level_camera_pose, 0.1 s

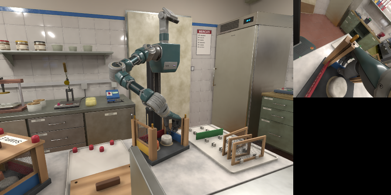R 128 346 784, 6 100 5, 79 -8 61, 12, tips 14 33 125, 23 60 125, 6 60 125, -10 41 61, -22 40 55. Base. Camera 406, 0 19 98, 100 2 0
R532587446506600505579492561012t500500500i500500500m500500500r500500500l500500500 B500500500

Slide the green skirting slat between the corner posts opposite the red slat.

R532582446507600505580491560016t500498500i501501500m500502500r500500502l500500502
